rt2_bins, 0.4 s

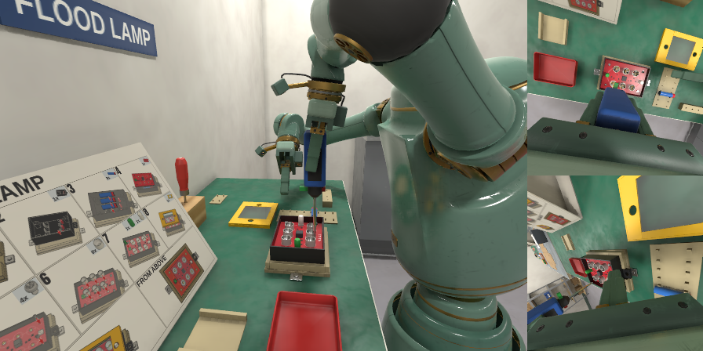R 444 -24 882, 0 67 -74, -1 -74 -67, 0. L 370 152 1002, 16 -2 -99, -2 -100 2, 42. Base. Camera 365 729 1137, 17 -95 -27, -99 -17 -3

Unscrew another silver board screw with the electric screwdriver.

0 128 128 128 128 128 128 253 129 145 116 128 129 127 181 128 128 128
